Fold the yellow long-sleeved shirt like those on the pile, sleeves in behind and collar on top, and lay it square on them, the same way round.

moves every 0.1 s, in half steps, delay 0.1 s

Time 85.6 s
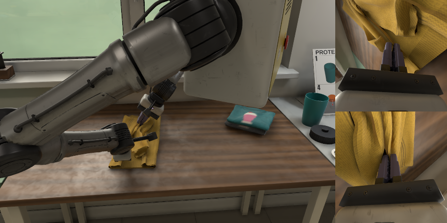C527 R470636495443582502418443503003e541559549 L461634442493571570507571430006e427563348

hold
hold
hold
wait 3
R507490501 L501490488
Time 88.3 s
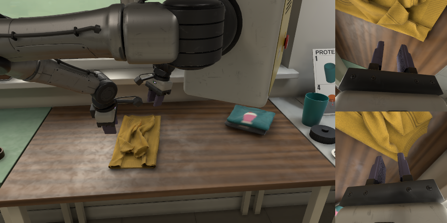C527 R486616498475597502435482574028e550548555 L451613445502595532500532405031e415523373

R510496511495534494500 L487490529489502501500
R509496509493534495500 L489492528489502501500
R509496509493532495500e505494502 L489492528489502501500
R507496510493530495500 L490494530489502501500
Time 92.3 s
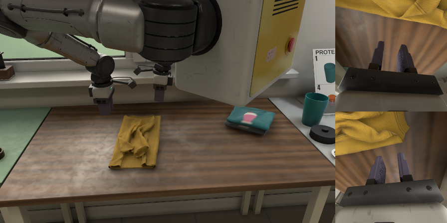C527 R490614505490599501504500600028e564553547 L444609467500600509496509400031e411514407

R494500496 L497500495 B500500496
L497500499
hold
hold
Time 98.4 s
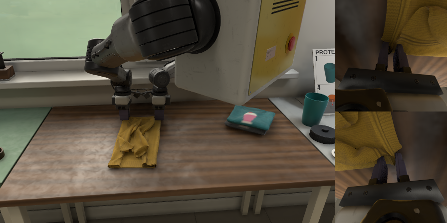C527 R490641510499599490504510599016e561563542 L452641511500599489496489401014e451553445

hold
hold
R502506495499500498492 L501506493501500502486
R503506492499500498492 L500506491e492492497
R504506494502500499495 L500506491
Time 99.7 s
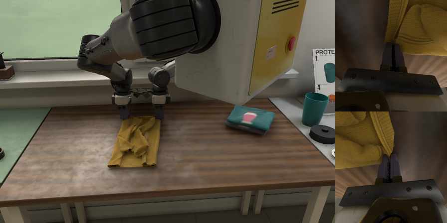C527 R490639509500600492504508600003e561563542 L452639509500600492496492400004e447550444

R498468487506500499500 L501466488506500499500
R497464486507500501500 L500466487507500501500
R499464485509500500500 L501464484509500500500
R500464482508500498500 L500464482508500498500e462458481
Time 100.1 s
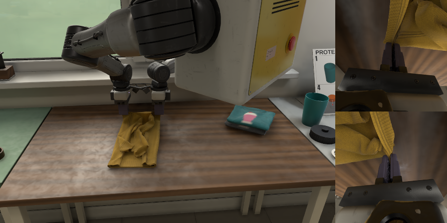C527 R490631506499600497504503600003e560561543 L452631506499600497496497400004e439543440

R498464479508500498500 L499462480508500498500
R497462477509500500500 L500462478508500498500
R499462471511500499500 L500462473511500499500
R500462469511500499500 L498462470511500499500
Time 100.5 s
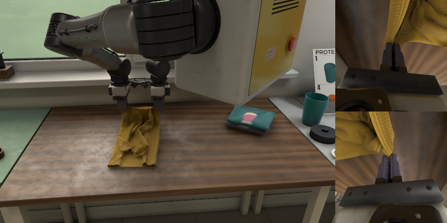C527 R490622500500600504504496600003e556559543 L452622501500600505496505400004e429533434

R498462465511500499500e470488499 L496462466509500500500
R498464465509500500500 L498464465509500500500
R498470465510500497500 L497470463508500498500
R497474463510500497500 L496476462510500497500
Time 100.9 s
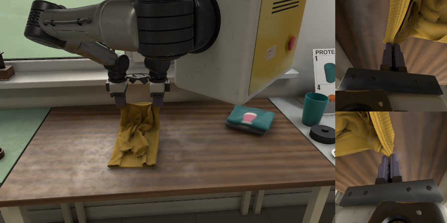C527 R490615493500599512504488599003e550557542 L452615494500599511496511401004e421525426

R496478462511500499500 L496478462511500499500
R499482462511500499500 L499480462511500499500e476476465
R499484462511500499500 L499484462511500499500
R496484462511500499500 L497484463511500499500
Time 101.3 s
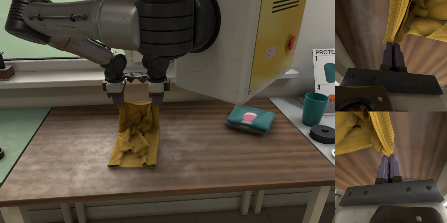C527 R489610485501598519504481598003e541558538 L452610486501598520496520402004e416520418

R498488461511500499500 L497488463511500499500
R499488462511500499500e451496482 L497488463509500500500
R499492467511500499500e446480487 L498492465509500500500
R496492470508500498500e446472487 L498492470509500500500
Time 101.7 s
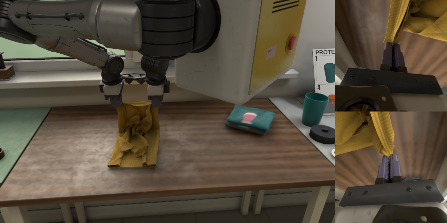C527 R489608478501597526504474596003e534559535 L451608479501597526496526403004e412519411

R497494472506500499500e454476485 L497494472508500498500
R500496473506500499500e462488483 L498498474506502499500
Re477492489 L499500485
L500500496
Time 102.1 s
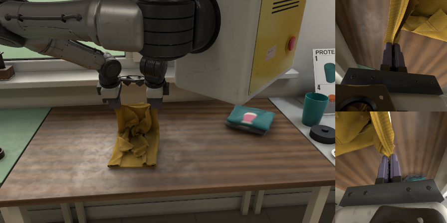C527 R489607472501595531504469595003e524554532 L451607473501595531496531405004e409519404

hold
L500500500
R499500498
hold
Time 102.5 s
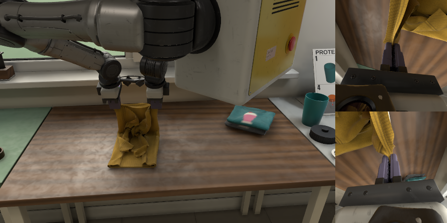C527 R489607472502595531504469595003e523553531 L451607473501595531496531405004e409519403

hold
hold
R499502489503500501500e487498491 L500502491503500501500
R501504479504500500500e471492483 L501502479506500499500
R500506473506500499500e460484478 L499504471506498499500
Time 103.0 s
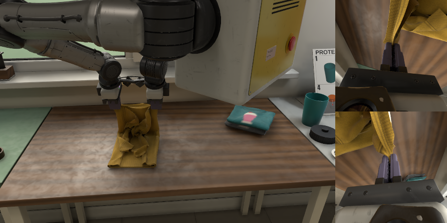C527 R489608470501595532504468595003e521553530 L451608471501595532496532406004e408520401

R499506471508500498500e455480473 L499506471506498499500
R499508471509500500500e451476469 L501510470509500500500
R501510466509500500500e448478463 L501512466509500500500
R502512463509500500500e446476460 L499514462509500500500
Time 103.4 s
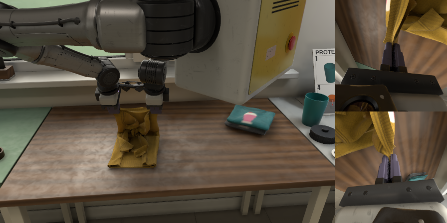C527 R489609464501593538504462592003e510548523 L451609464501593538496538407004e406524393

R500512464509500500500e447478453 L500514464511500499500
R498514465511500499500e450484449 L498514465511500499500
R500518464510500497500e461502448 L497516463511500499500
R499520462511500499500e470516450 L499520462511500499500
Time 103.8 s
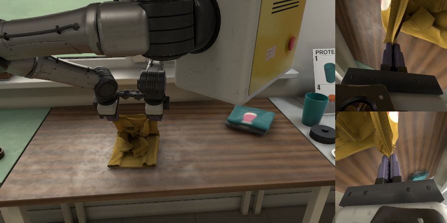C527 R489613456502590545504455589003e500546512 L451612457502590544496544410004e405529382

R500522464511500499500e476522452 L500524464511500499500
R500526464511500499500 L500526464512500501500
R498528465511500499500 L496528466513500500500
R496530466511500499500 L497530468513500498500
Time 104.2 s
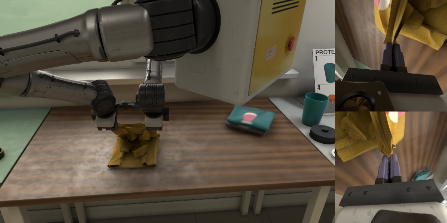C527 R489617450503586551504449586003e497549504 L451617450502586551496551414004e405535374

R498530470512500501500 L498532470511500499500
R499530471512500501500 L499532471511500499500
R500530473511498499500 L497530472511500499500
R499528476509500500500 L498528474511500499500
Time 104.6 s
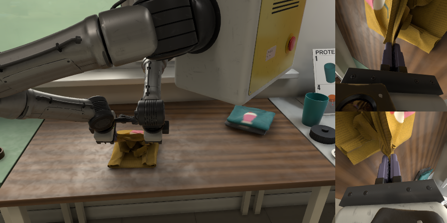C527 R488624443502581558503442581003e494557491 L450624443503581558497558419004e408544360

R498526479509500500500 L498526479509500500500
R499526480509500500500e503528465 L499526480509500500500
R499524480508500498500e506528468 L498524483509500500500
R499522485506500499500 L498522483507500501500
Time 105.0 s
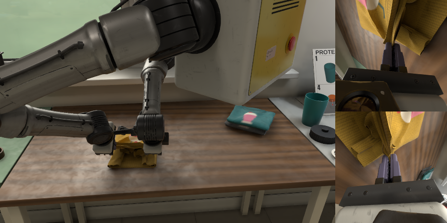C527 R488629439503578563504437578003e494561485 L450629439503578563497563422004e410548354

R498518487506500499500 L500518487506500499500
R499510494
hold
L500500500
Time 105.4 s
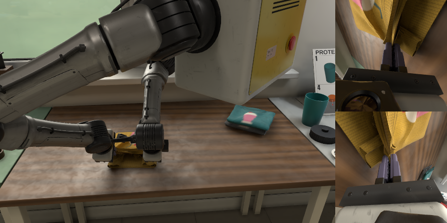C527 R488632436503576565503435576003e494564480 L450632437503576565497565424004e412551350

hold
hold
R500502496498500501500 L500500496
R500504491496500502500 L498502492498500501500
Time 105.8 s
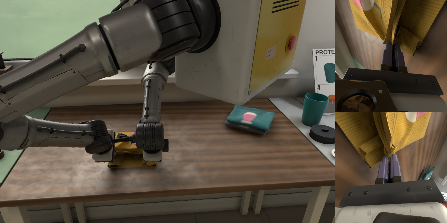C527 R488632436503576565503435576003e494564480 L450632436503576565497565424004e412551349

R499504485496500500500 L498504487496500502500
R500504482494500501500 L499504485496500500500
R500504482493500499500 L499504485496500500500
R501504484493500499500 L499506485496500500500
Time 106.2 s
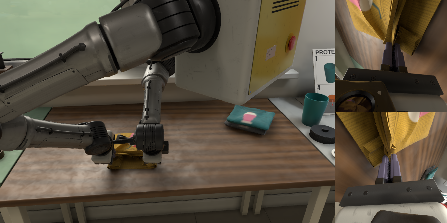C527 R488633433503578562504438578003e495565479 L450633434503577563497563423004e412551349

R500504487494500501500 L500506487
R499502489494500501500 L499504489498500501500
L499502494498500501500
R499500498
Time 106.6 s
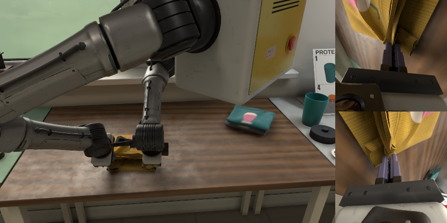C527 R488634431503581558504442581003e495565479 L450634431502579562496562421004e412550347

hold
hold
R502500499500500500523 L500500500500500500522
hold
hold
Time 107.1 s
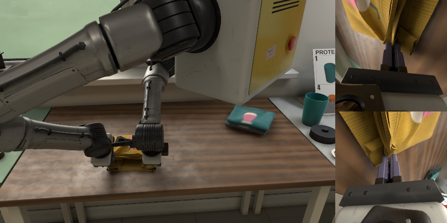C527 R488634431503581558504442581005e495566479 L450634431502579561496561421004e412550348

hold
hold
hold
hold
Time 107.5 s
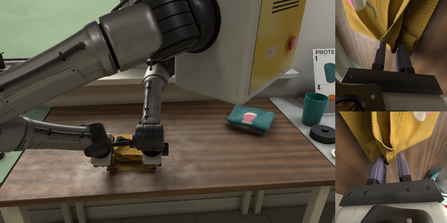C527 R488634431503581558504442581026e495566479 L450634431502579561496561421026e412550347

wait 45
R499500498 L501498497
R499492489496500500500 L498490487497500499500
R500482478492500502500 L497482477494500501500
R499474476489500501500 L496474475491500500500
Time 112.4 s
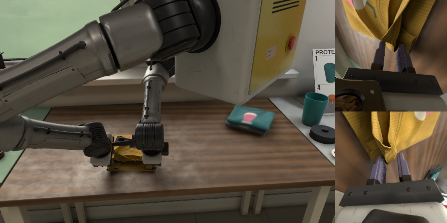C527 R488632428503583556504444583026e495565479 L450632429502580560496560420026e412547346

R500472478489500501500 L498472479489500501500
R500470487487500500500 L499470489487500500500
R500468496485500501500 L499470498485500501500e488474513
R499468503482500500500 L498468505483500502500e490480512
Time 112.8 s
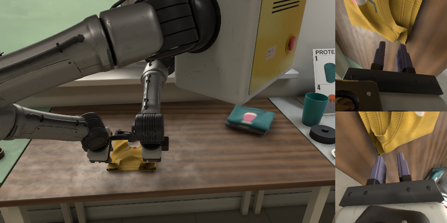C527 R488626425502588548504452588026e494563482 L449626426502585552496552415026e410541346

R500466504480500501500 L501466506480500501500e490482516
R501466506480500501500 L502464508478500500500e486474530
R500466509480500501500 L501464511478500500500
R500466513480500501500 L500466513478500500500
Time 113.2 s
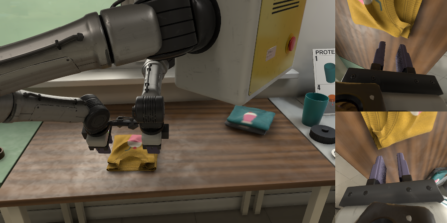C527 R488618426502594534504465594026e496560490 L449618427502592539496539408026e407536351

R500470513479500502500 L498470514479500502500
R502474517479500502500e515484548 L500472518476500501500
R501476520479500502500 L502474521476500501500
R500478527481500503500 L501478529478500500500
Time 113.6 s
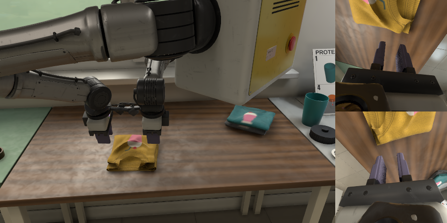C527 R488612430500598519504481598026e499557501 L449612431501597523496523403026e404529364

R500480531481500503500 L503480532479500499500
R502482535481500503500 L503482537479500499500
R502482539481500503500 L503482541479500499500
R501484542484500504500 L504484543479500499500
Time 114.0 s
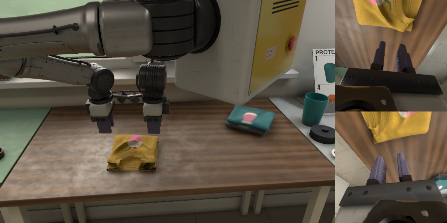C527 R488608437498600506505495600026e506555514 L450608438502600507496508400026e404524379

R502488544484500504500 L502486544481500498500
R501490542485500501500 L503490541484500499500
R502492539487500500500 L504490540486500498500
R501494538487500502500 L504492538487502500500
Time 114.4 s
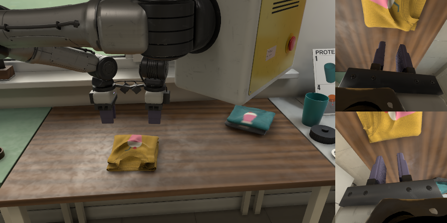C527 R488606446497600495504505600026e516553525 L450606447503600495496495400026e406522392

R501496533490500503500 L503496532488500499500e513492549
R501496520494500501500 L501498520494500501500
hold
hold
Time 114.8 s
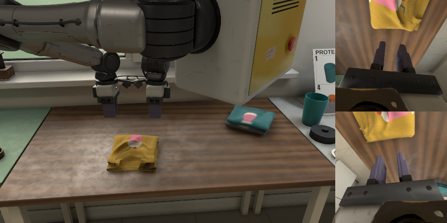C527 R488605451496599489504511599026e521552531 L451605452503599490496490401026e407520398

hold
R500502513496500500538 L502502513496498500538
R497504526491500500500 L503502523491498500500
R496504536489500501500 L504502531488496499500
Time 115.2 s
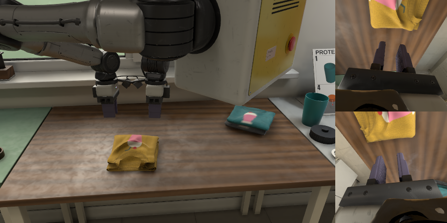C527 R488605452496599487504513599026e522552531 L450605453503599487497487401026e408520400

R496504536487500502500 L504504531487496500500
R496506536486500503500 L503506532487496500500
R496508540485500501500 L504508536486496498500
R495510538484500499500 L504510536484494499500
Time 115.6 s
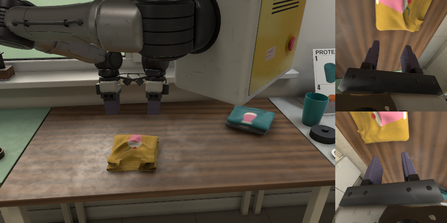C527 R487606460495597478504522597046e532551537 L451606460504597478500478402051e411522408

R494512537482500500500 L505512533482494500500
R493514535483500502500e543496519 L505514529482494500500
R494516532481500503500 L504516527482494500500
R493516526480500501500 L504516522480494501500
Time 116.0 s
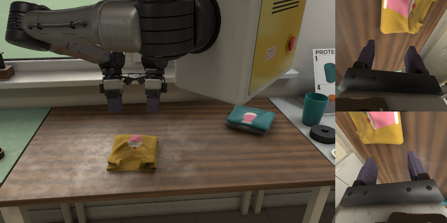C527 R485609468495593464504536593064e543551543 L452609468506593464504464407064e418527420

R494518519480502501500 L506518517480494501500
R496520509480502501500 L507520510480494501500
R496522504480502501500 L506524504479496499500
R494526501479502502500 L507526501479496499500
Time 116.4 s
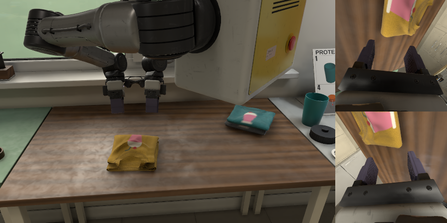C527 R484614471494587451505550587064e549555543 L454614470508587451508450414064e423532428

R491530500479504502500 L508530498479496499500
R493534499480504501500 L508532498480496501500
R495534498480504501500 L508534498480498501500e534532528
R495534498480504501500 L506534499481496498500e535532525
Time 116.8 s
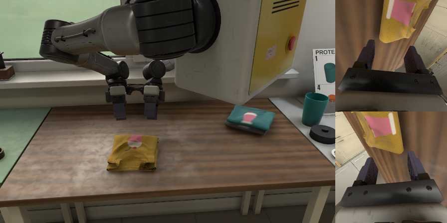C527 R483620470492578438506562578064e553561541 L455620470510578438510438422064e430540433

R495534498482504500500 L504534498484496499500
R496530496485502501500 L503532496485498501500
R498530492487502500500 L501530493487500500500
R500528487491502500500 L502528486491500500500
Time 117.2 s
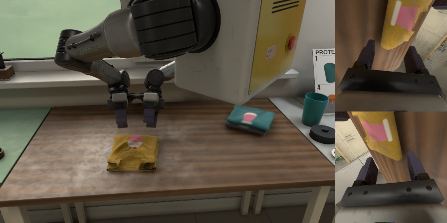C527 R482626470491571430507570571064e554566538 L456626469511571431511430430064e435545436

R498526479493500499500 L500528478493500499500
R500524473496500500500 L498524474494500501500
R501520475496500500500 L499522476496500500500
R502512486 L500512487
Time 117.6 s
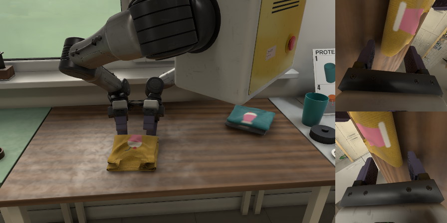C527 R482632465491567426508574567064e554572534 L456632464512567427511426434064e437551435

R500504496 L500504496
hold
R500500500 L500500500
hold
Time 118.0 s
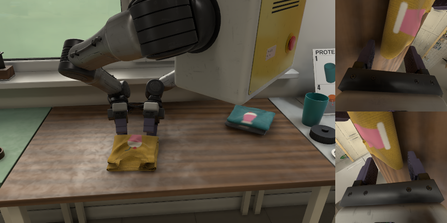C527 R482633464491567426508574566064e554572534 L456633464512567427510426434064e437552435

R500502496 L500502496
R499504494 L499504494
R501504488 L499504489
R500504487 L500504487
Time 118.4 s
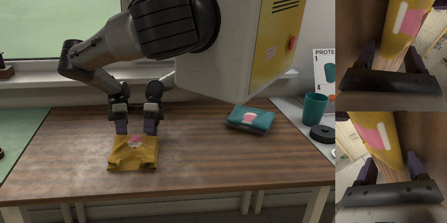C527 R482633463491567426508574567064e553573533 L456633463512567427510426434064e436552434

R499502485 L501502484
R500502482e491500500 L501500484
R501502479 L499500480
R500502482 L500500482e490492494
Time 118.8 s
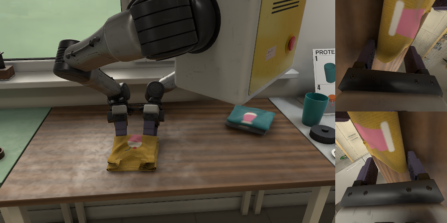C527 R482634460491568427508574567064e552573533 L456634459512567427510426434064e434551432

R501502479 L500500482
R501502479 L501500484
R500502482 L500500487
R499502485 L500500487
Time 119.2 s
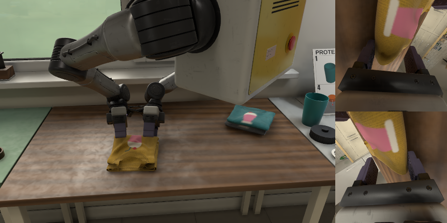C527 R482634457491568427508574567064e551573532 L456634457512567427510426434064e432550431

R501502488
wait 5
L501502497
hold
hold
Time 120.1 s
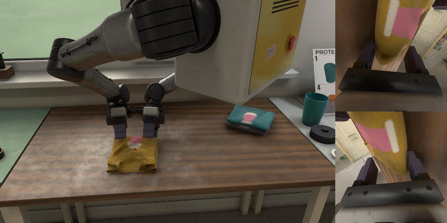C527 R482634456491567427508574567064e550574532 L456634455512567427510426434063e431550430

R500504496498500501482 L500504496500500500483
R500508496 L500506496
R501510493 L501508493
R500512491 L501512493
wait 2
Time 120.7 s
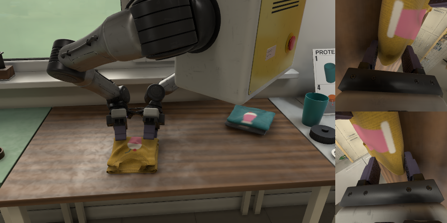C527 R482635455491567427508574567046e550575531 L456635454512567427510426434046e431551429

hold
hold
hold
hold
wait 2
